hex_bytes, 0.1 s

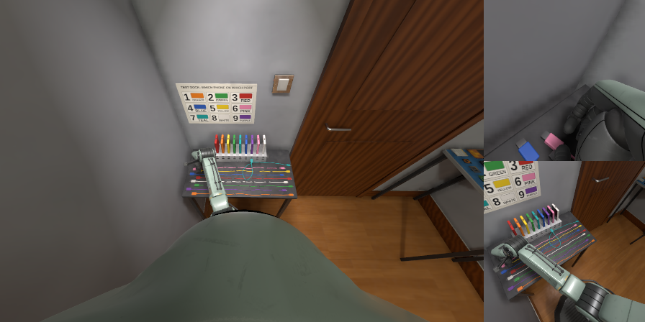R -282 854 551, -20 97 -15, -37 7 93, 9, tips 22 36 129, 24 77 131, 8 53 89, -13 48 80. Base. Camera 1644, 0 82 58, 100 0 0

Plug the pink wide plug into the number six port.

7F880282680A800803EB5800800800800800800800800800800800800800800800
